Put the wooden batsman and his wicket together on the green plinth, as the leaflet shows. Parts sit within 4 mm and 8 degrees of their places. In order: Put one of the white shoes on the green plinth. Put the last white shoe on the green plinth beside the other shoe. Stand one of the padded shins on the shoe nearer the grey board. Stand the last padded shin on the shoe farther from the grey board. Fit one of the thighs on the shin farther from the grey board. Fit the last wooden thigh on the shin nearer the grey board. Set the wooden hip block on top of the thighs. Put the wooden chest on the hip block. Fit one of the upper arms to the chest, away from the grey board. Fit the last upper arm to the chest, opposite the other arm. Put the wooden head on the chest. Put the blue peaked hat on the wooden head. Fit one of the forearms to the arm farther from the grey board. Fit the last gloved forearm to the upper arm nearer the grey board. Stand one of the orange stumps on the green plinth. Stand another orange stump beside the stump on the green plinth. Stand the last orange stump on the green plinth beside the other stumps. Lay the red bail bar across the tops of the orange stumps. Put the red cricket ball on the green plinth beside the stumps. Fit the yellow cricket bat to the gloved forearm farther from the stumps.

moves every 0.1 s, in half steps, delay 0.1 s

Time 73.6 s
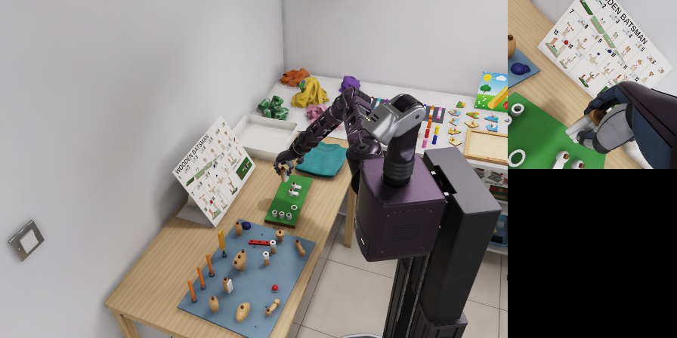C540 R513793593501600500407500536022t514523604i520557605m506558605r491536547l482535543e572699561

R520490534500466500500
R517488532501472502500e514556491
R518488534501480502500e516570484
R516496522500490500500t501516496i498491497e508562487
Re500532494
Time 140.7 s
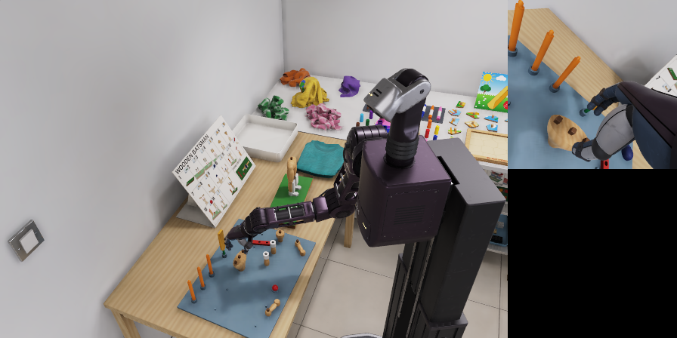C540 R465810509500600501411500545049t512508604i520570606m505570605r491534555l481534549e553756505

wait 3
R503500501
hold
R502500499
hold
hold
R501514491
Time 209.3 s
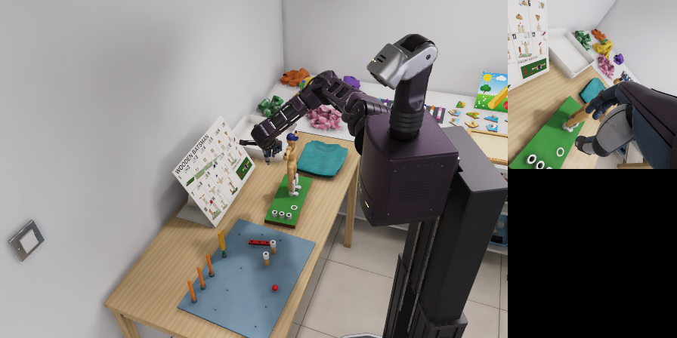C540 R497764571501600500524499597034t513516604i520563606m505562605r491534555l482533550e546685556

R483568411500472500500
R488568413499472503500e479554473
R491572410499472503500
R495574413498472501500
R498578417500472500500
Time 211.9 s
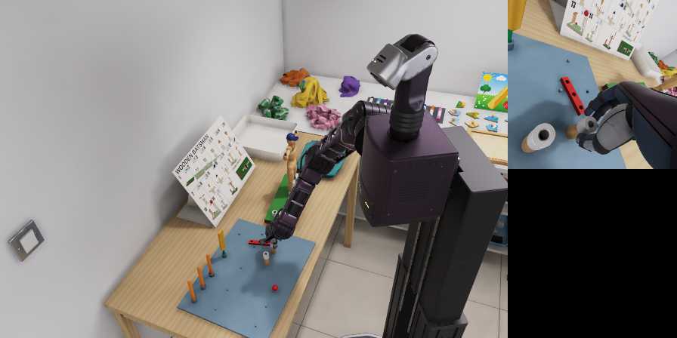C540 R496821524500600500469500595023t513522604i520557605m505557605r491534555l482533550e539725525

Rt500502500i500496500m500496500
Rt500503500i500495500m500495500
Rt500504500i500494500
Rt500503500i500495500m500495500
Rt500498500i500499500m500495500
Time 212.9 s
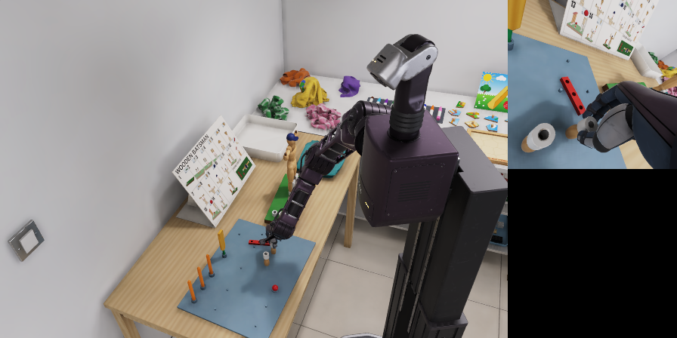C540 R496821524500600500469500595015t513524604i520552605m506552605r491534553l482533548e539725525

Rr500500498l500500498
Rr500500498
Rm500497499r500500498l500500498
Rr500500498
R502488499t501508498r500500498l501501498
R508470497r500501498
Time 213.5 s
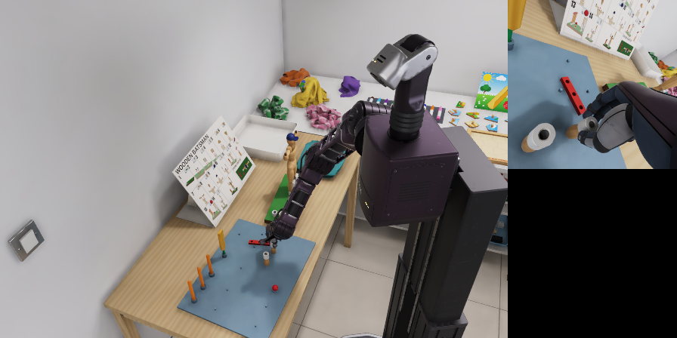C540 R496821524500600500469500595015t513524604i520551605m505552605r492534550l482533545e539725525

R519450500t501509498m500496499r500501498
R535436503500498500500i499494499l500501499
R545424515t501510497i499494498e526444572
R552416529499498498500m500495498r500501499e528430577
R552410544499498498500l500501499e530418577
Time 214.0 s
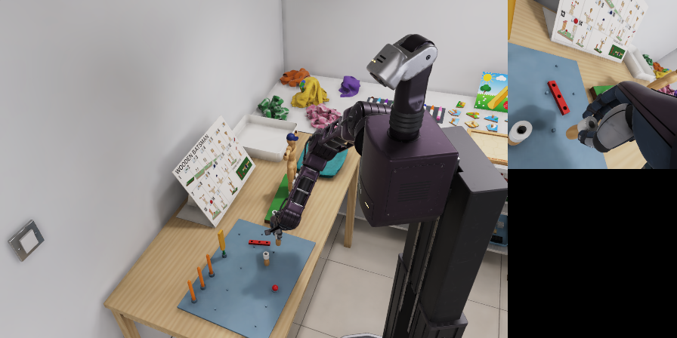C540 R504806526500600500468500595014t513524604i520551605m505552605r492535548l482535543e545713541

R551410553500496500500e532410572
R547414560
R545416565500498500500
R542420570499498498500
R539422573
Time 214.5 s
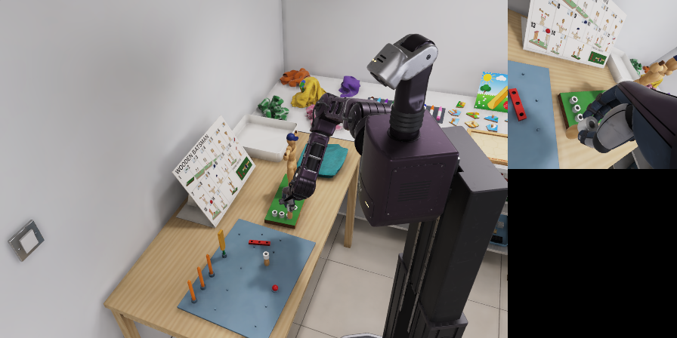C540 R515787539500600500466500594014t513524604i520551605m505552605r492536547l482535543e551694554

R536422579500496500500
R535424579
R533428582500496500500
R530430585
R529434587499498498500
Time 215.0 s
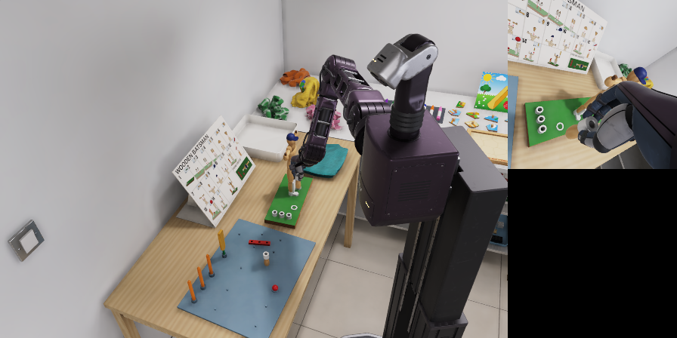C540 R525766562499600500463500593014t513524604i520551605m505552605r492536547l482535543e557660561

R528434590
R526436592500498500500
R523438596502496499500t500510497m500496498r500501499
R520444599502496499500e530458490
R516448600e538476494
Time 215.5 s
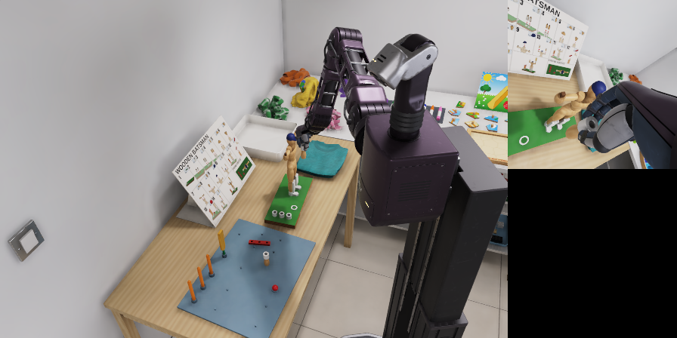C540 R531750586500600500461500592014t512524604i520551605m505552605r492536547l482535543e561642558

R513454603500498500500
R510460606500496500500
R501474605
R491488600502498499500
R483502583502498499500
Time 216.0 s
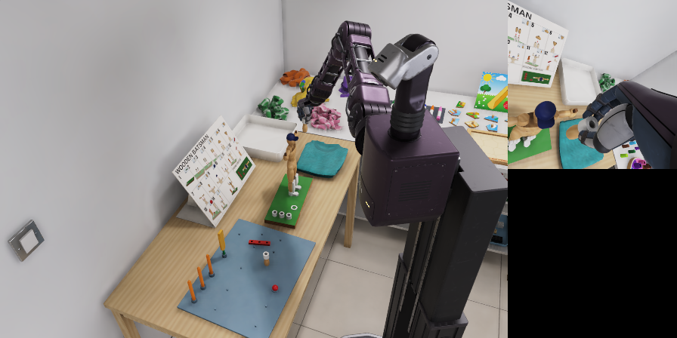C540 R533741613500600499458501591014t512524604i520551605m505552605r492536547l482535542e563644558

R479514564
R483516537
R492510513
hold
hold
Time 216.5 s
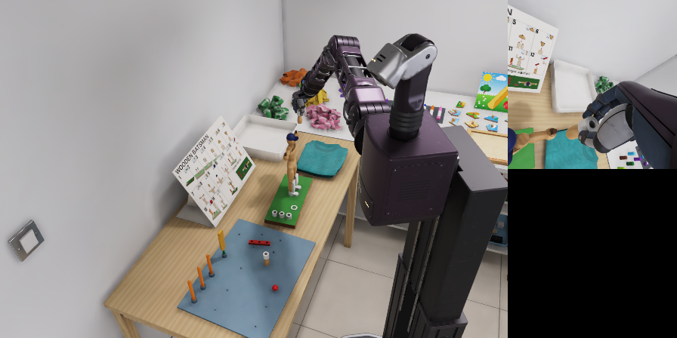C540 R530743625500600499458501591014t512524604i520551605m505552605r492536547l482535542e559652560

hold
hold
R497500497
hold
hold
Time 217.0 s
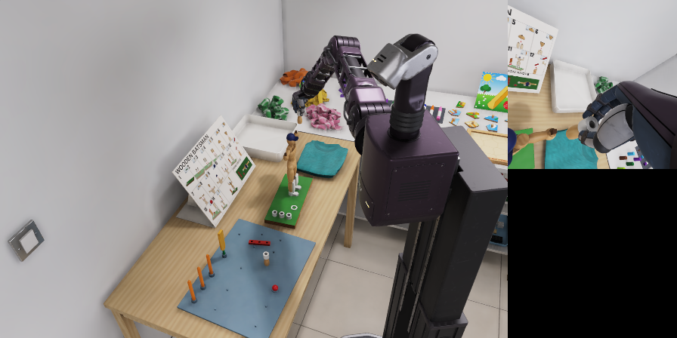C540 R530743625500600500458500591014t512524604i520551605m505552605r492536547l482535542e558652560

hold
R487506494498500501500
R479516492496500501500
R476526491494500500500
R483528493494500500500
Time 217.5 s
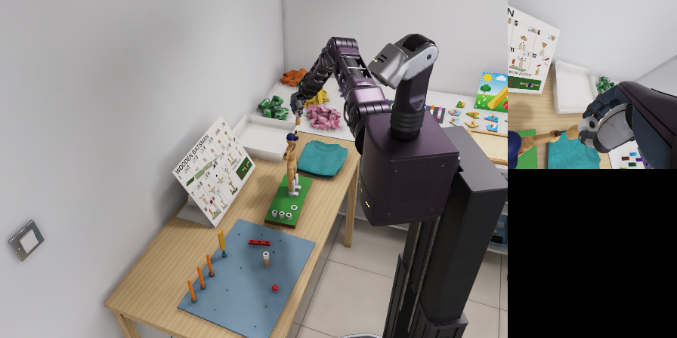C540 R527745624500600498458502591014t512524604i520551605m505552605r492536547l482535542e556655560

R492524494
R499516496
R501510496
R501506496501496502500
R501504496499486503500
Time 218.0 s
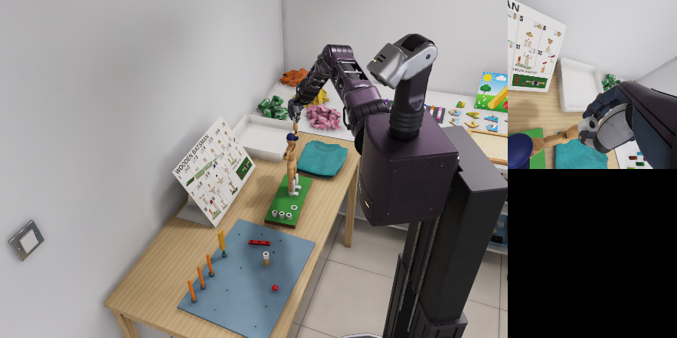C540 R526750624500600496458504590014t512524604i520551605m505552605r492536547l482535542e555659560

R501504496498478501500
R501504496500490500500
R501502497502510499500
R501500496501524497500
R499498496499530498500
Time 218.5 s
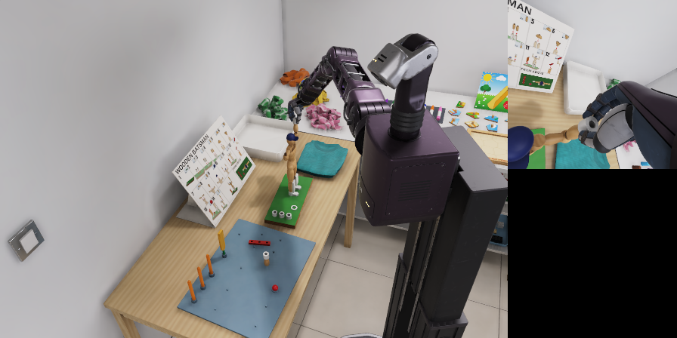C540 R526752624500600495454504589014t512524604i520551605m505552605r492536547l482535542e555660561

R499500496500526500500
R499502496500510500500
R501500496500496500500
R503500497500484500500
R503500495500482500500
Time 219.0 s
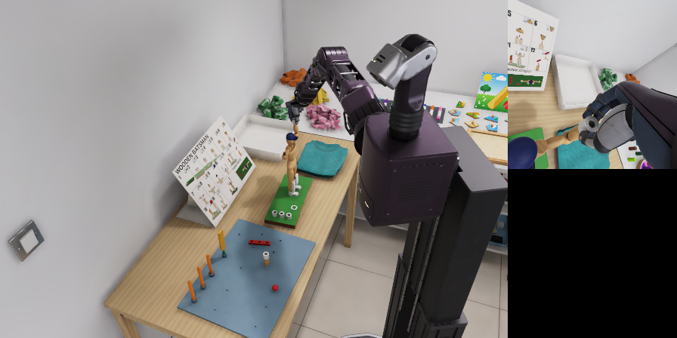C540 R525752624500600495464504593014t511525604i520551605m505552605r492536547l482535542e553660560

hold
R501500496500496500500
hold
hold
hold
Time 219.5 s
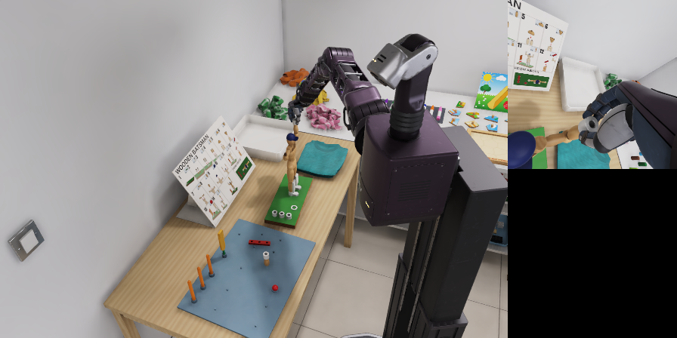C540 R525753623500600495457505590014t511525604i520551605m505552605r492536547l482535542e555661561

hold
R501496497t502510497
R503496497
hold
hold
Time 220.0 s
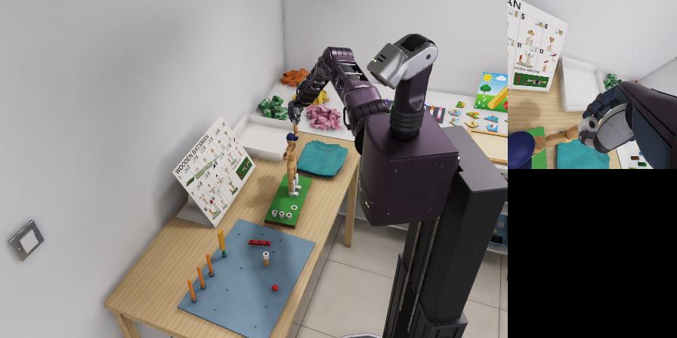C540 R526752623500600495457505590014t512525604i520551605m505552605r492536547l482535542e555660561

hold
R501502496
R501506496t501508498i499496499m500496499
Rt500503500i500499500m500499500
Rt500499500i500501500m500501500
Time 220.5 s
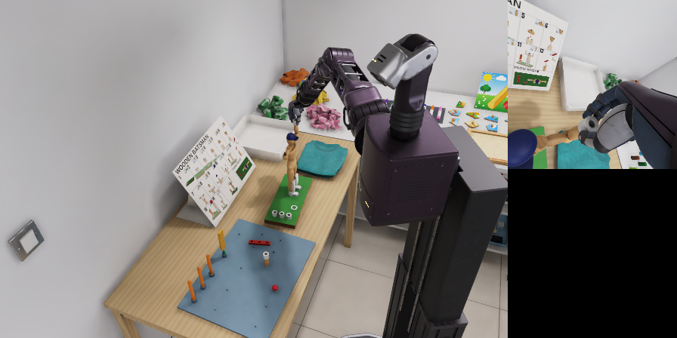C540 R526753623500600495457505590015t512524604i520552605m505552605r492536547l482535542e555661561

R501500496t500497500i500503500m500503500
Rt500495500i500505500m500505500
Rt501494500i500508500m500507500r500498503l500499503
Rt501497500i500506500r500499503
Rr500498506l501498505
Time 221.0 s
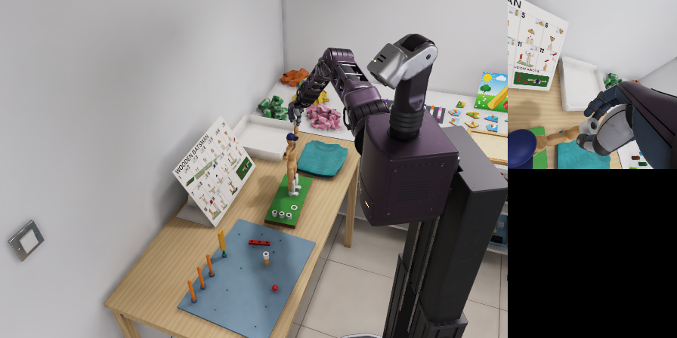C540 R526753623500600495457505590028t512518604i520559605m505559605r492535549l482535545e555661561

R501494497r500500504l500499502
R501478497r500500502l501498503
R498458494r500500502l500499502
R493440479501498502500
R488438458500494500500t500498500i500502500m500502500l500500501
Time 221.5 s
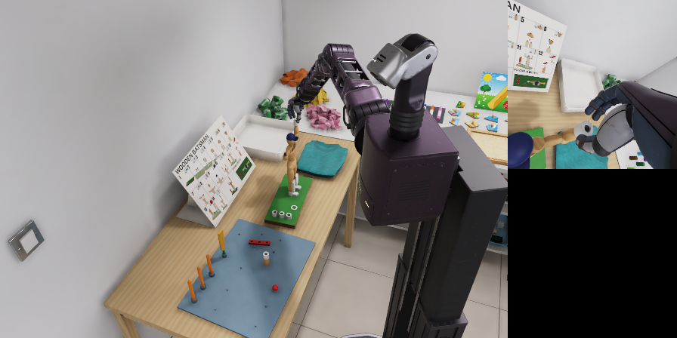C540 R525747622500600495457504590029t513518604i520560605m505560605r492534554l482532549e555654560

R478464427502486499500r500500502l500500501
R470498403502476499500i500502500
R465528394500470500500t500499501
R464542396500470500500
R464550398500470500500
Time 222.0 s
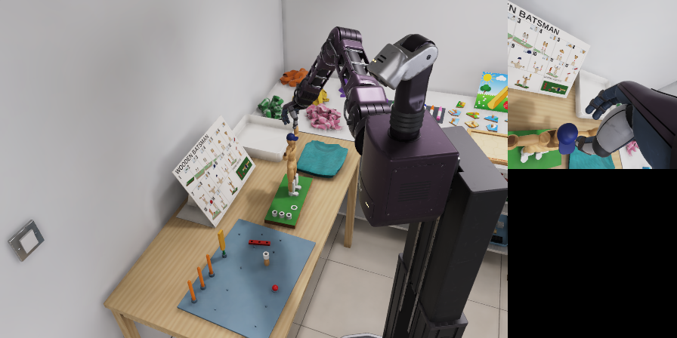C540 R518747600501600497441503580034t513516605i520562605m505562605r492534555l482532550e559646559

R464552398500470500500
R465556400500470500500
R465558400501470502500
R466560404501470502500
R469562405500470500500
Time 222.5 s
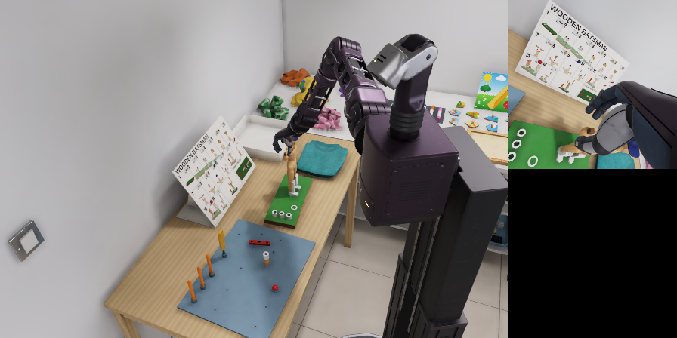C540 R510761576501600498422502562034t513516605i520562605m505562605r492534555l482532550e559657561

R467562408500470500500
R469564407500470500500
R469564407501470502500
R467566406501470502500
R467566408501470502500
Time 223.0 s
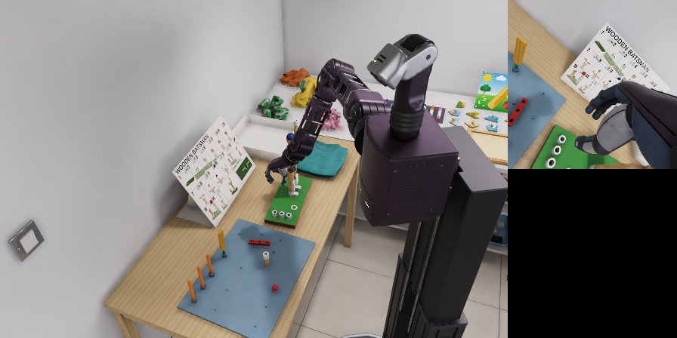C540 R502778552501600498408502539034t513516605i520562605m505562605r492534555l482532550e554676560

R471566411501470502500
R471568411501470502500
R471568411500472500500e472580467
R471570411500472500500e466578461
R471568413503470501500
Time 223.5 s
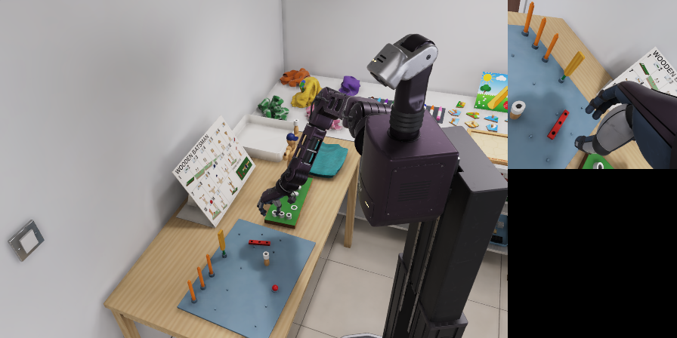C540 R495795530501600499401501514034t513516605i520562605m505562605r492534555l482532550e548697552

R473566418503472501500
R476562426501476502500
R480554439500482500500
R487540454500488500500
R493522473
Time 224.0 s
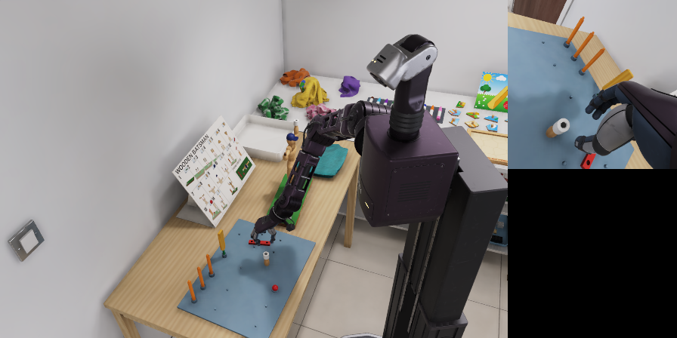C540 R489809514501600500400501496034t513516605i520562605m505562605r492534555l482532550e543710542

hold
hold
R500498500
hold
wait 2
R498500501
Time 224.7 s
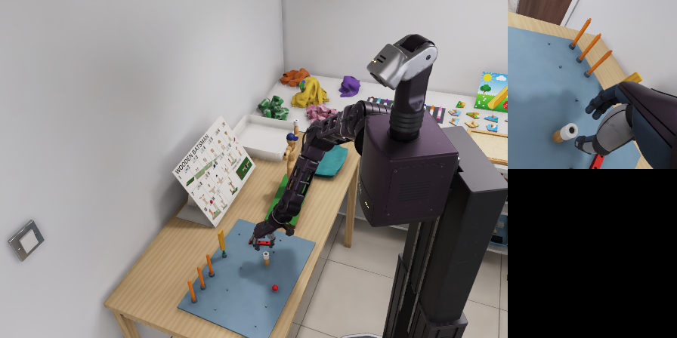C540 R489811512500600500400500495034t513516605i520562605m505562605r492534555l482532550e542713540

hold
hold
hold
R504520492
R508538487501498502500
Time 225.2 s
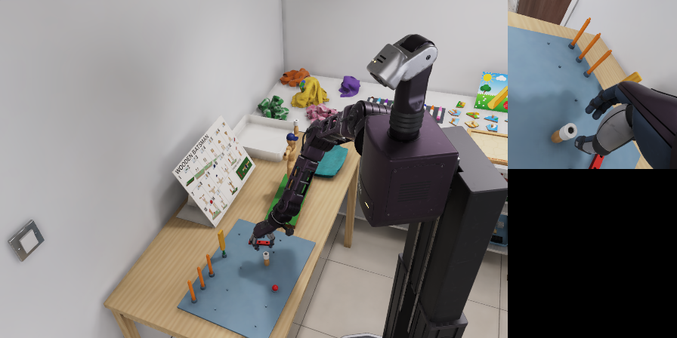C540 R489813512500600500400500495034t513516605i520562605m505562605r492534555l482532550e542714539

R508544487
R504536492t500505500i500495500m500496500
R501526496
R499516498t500502499i500499500m501500500
R502508499t500507499i500498500m500498500r500500499
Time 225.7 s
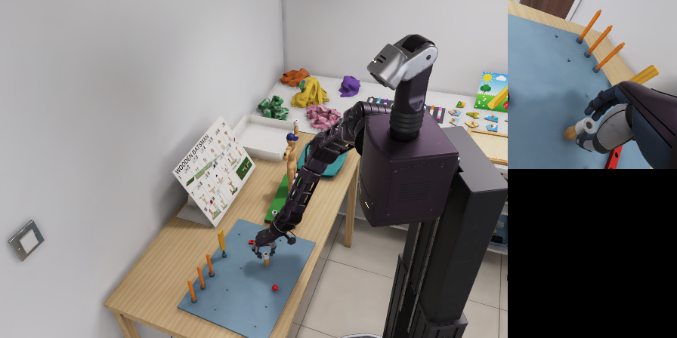C540 R489821511500600500400500494026t513520605i520558605m505559605r492534555l482532550e544721532

Rt500501500i500499500r500499500
hold
Rt500503500i500495500m500496500
Rt500504500i500495500m500496500
Rt500505500i500494500m500496500
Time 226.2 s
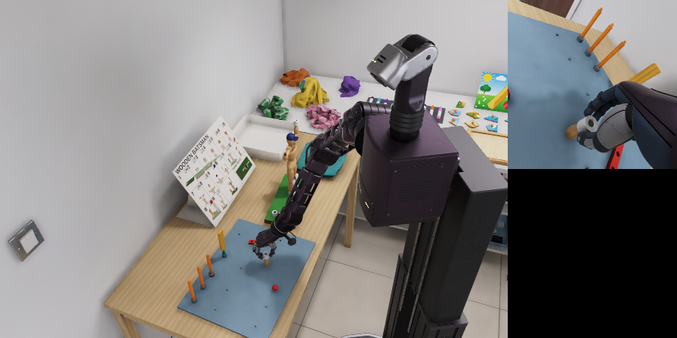C540 R490821511500600500400500494018t513524604i520554606m505556605r492533555l482532550e544722532

Rt500504500i500494500m500496500
Rt500501500i500499500m501500500
Rt501506498i499498499m500499499r500500499
Rt501511496i499496498m500497498r500500498l500501498
Rt501513496i499494498m499495498r500500497l501500498
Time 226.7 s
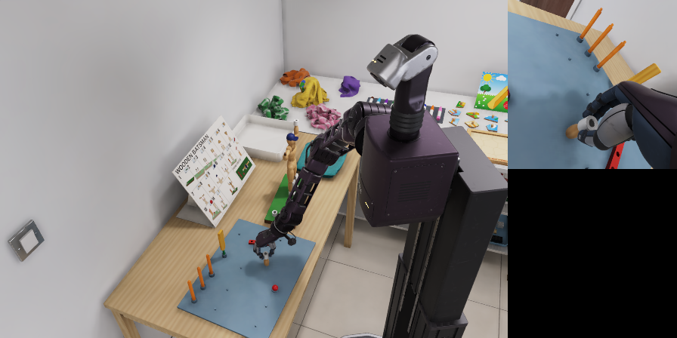C540 R490821511500600500400500494015t513526604i520553606m505555605r492533555l482533549e544722532

Rt501511497i499493498l501501498
Rm500494498r500500498l501501498
Rr500500498l500500498
Rr500500498l500500498
hold
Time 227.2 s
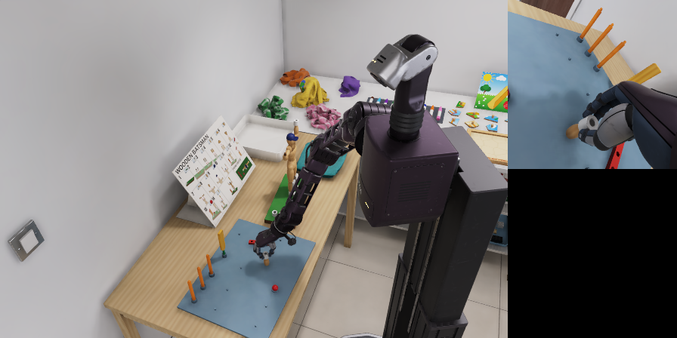C540 R490821511500600500400500494014t513526604i520552605m505554605r492533551l482533545e544722532

Rr500500498l500500498
R499500498
Re513508496
Rr499501498l500501499e529516492
Re537518490
Re535520486
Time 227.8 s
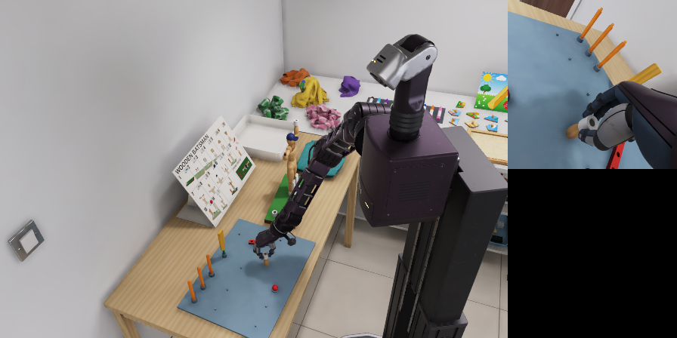C540 R490822511500600500400500494014t513526604i520552605m505554605r492534548l482534544e548724531

Re533518485
Re529518484
Rr500501499l500501499e528518482
Re525516481
Re525516479
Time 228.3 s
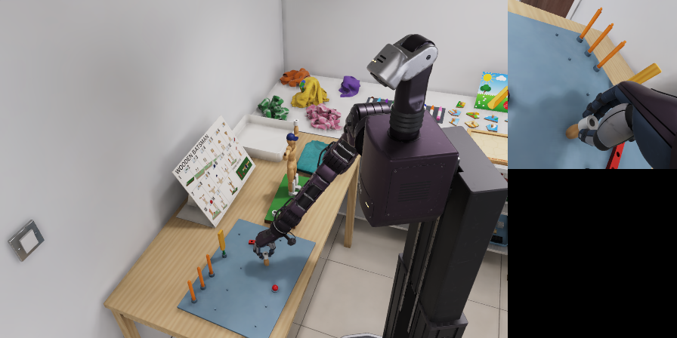C540 R490821511500600500400500494014t513526604i520552605m505554605r491535547l482535543e556728527

Re522516478
Re522516478
Re520516477
Re519516475
Re518516471
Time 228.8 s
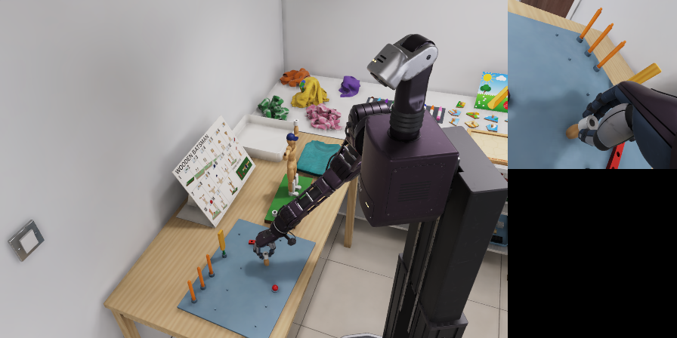C540 R490821511500600499400500494014t513526604i520552605m505554605r491535547l482535542e561732521

Re517518467
R499500498e517518463
Re514518460
Re513518456
R500498500502500499500e511518450
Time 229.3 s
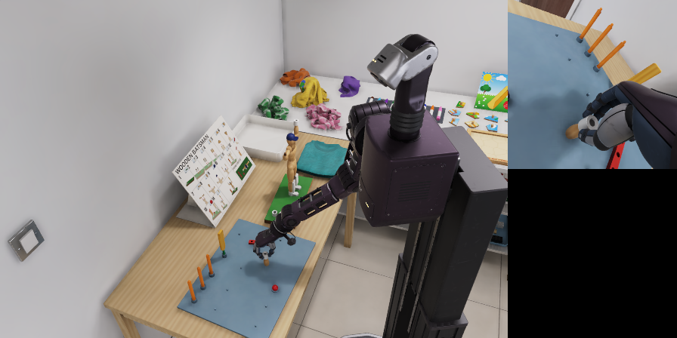C540 R489821511500600499400500494014t513526604i520552605m505554605r491535547l482535542e565737511

R500486500e515514461
R501468504e524504484
R506450519e533494510
R512438536e538486532
R515426552500498500500e542478549
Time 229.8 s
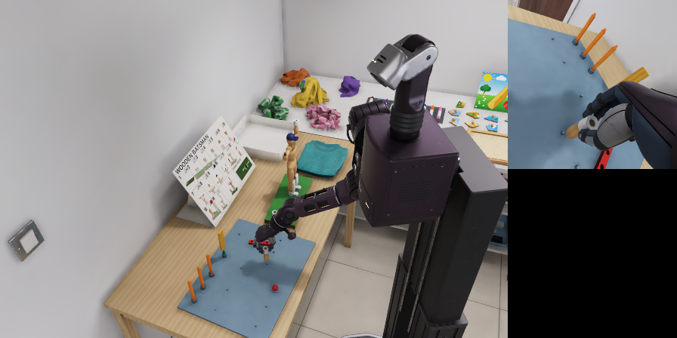C540 R491812515500600500400500494014t513526604i520552605m505554605r491535547l482535542e572737509

R518422559500496500500
R519418565500496500500
R519418565500496500500
R520420567500496500500
R521420569500496500500
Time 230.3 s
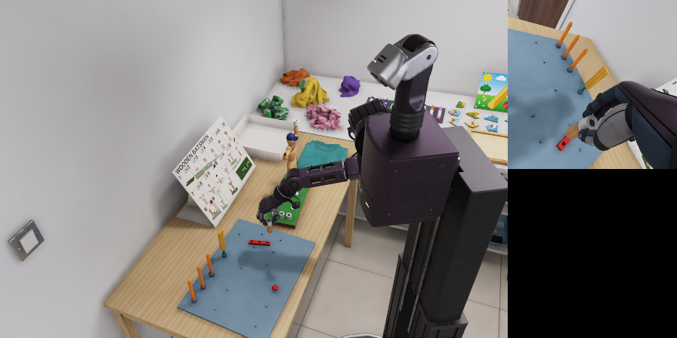C540 R496792531499600500400499491014t513526604i520552605m505554605r491535547l482535542e581728526

R521422569498496501500
R519422572e520440561
R519424572499496498500e518442553
R522422573
R522422573500496500500
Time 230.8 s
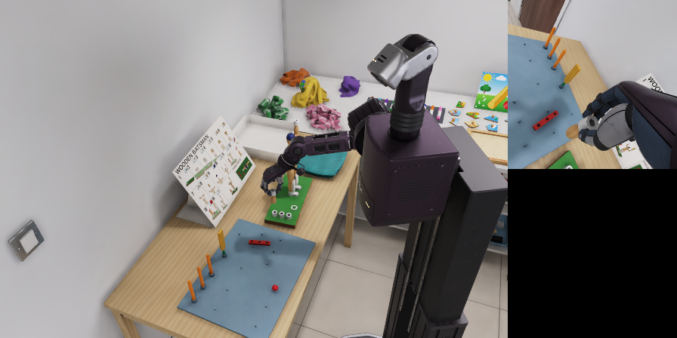C540 R501772550500600500401500488014t513526604i520552605m505554605r491535547l482535542e587713541

R520426573500496500500
R521428575500496500500
R521428577500496500500
R524430578
R524434578502496499500
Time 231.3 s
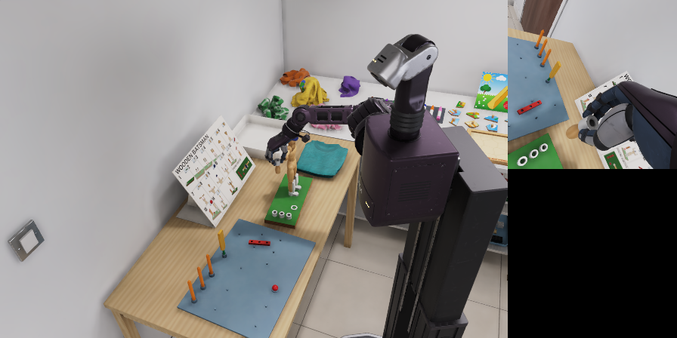C540 R507754570499600499401499484014t513526604i520552605m505554605r491535547l482535542e589701548

R522440579
R521450577499496498500
R519466570
R517482558
R509496535502500499500
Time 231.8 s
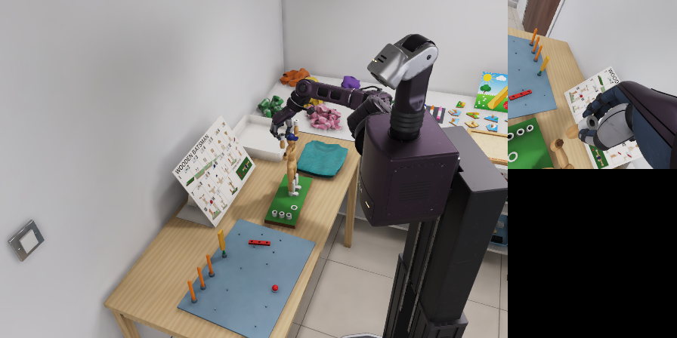C540 R512743588499600499402499482014t513526604i520552605m505554605r491535547l482535542e584695552

hold
R500500500
hold
hold
R499508484504500499500
R499518471508500497500
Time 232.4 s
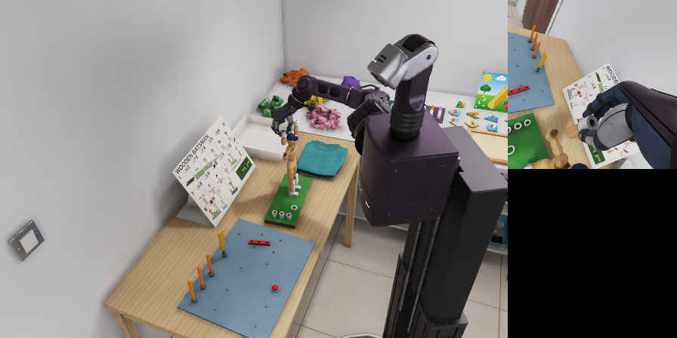C540 R513743591499600500402499482014t513526604i520552605m505554605r491535547l482535542e584695552

R500526468509502495500
R500528475507502496500
R500526487
R500518494502500499500
R499512498t502511497m500496499r500501500
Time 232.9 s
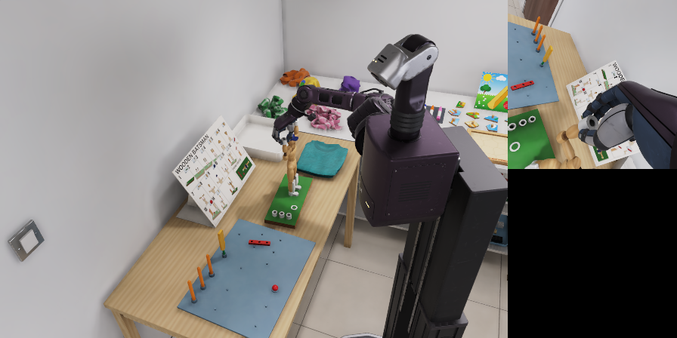C540 R513749585502600505402503482014t513526604i520552605m505554605r491535547l482535542e587697550

R499508498502498499500
R499506498500486500500
R499504498499478498500
R497502499499490498500
R497502497500510500500
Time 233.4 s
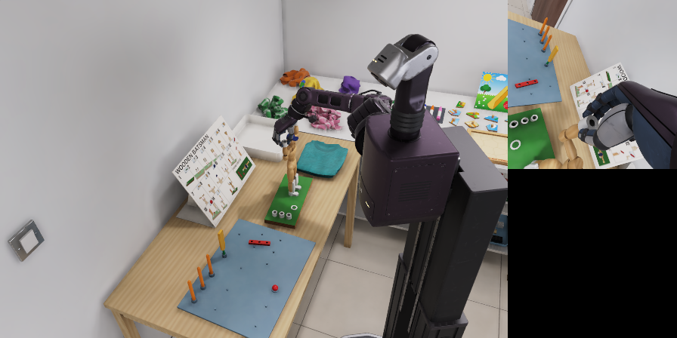C540 R513752586503600506404504473014t513526604i520552606m505554605r492536547l482535542e585698551

R499502496501528502500e519500494
R501500496503534503500
R501500496503522501500
R499500498500504500500
R497502499499488498500
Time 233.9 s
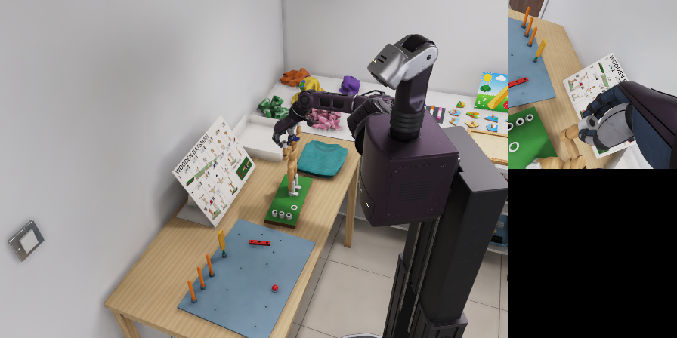C540 R513752585502600506400503492014t513526604i520552606m505554605r492536547l482535542e588698550

R497502499499482498500
R499502498500486500500
hold
hold
R499498496
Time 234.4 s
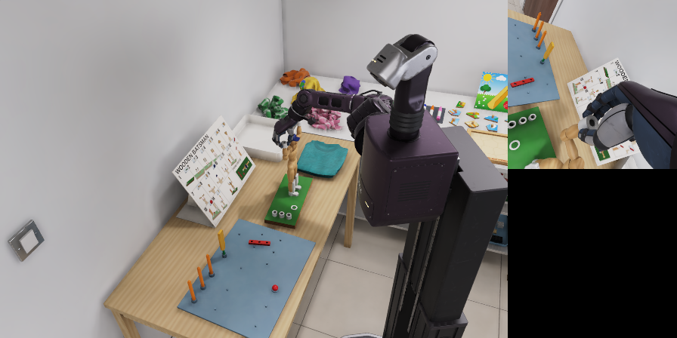C540 R513753586502600506402503482014t513526604i520552606m505554605r492536547l482535542e587698550

hold
hold
hold
R499498496
hold
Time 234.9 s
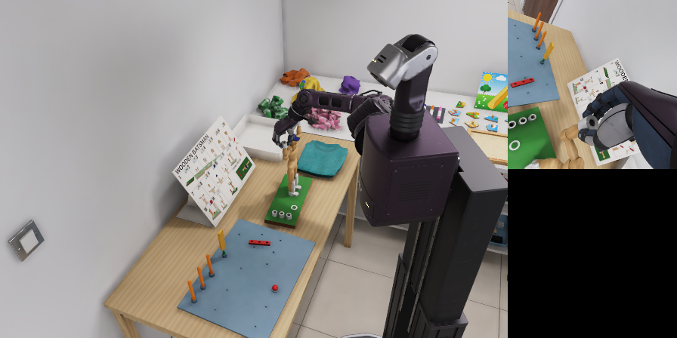C540 R513753586502600506402503482014t513526604i520552606m505554605r492536547l482535542e587698550

R499500496
hold
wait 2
R499504496
R499508498t501508498i499495499m500496499
R499506498t500503499i500498499m500499499
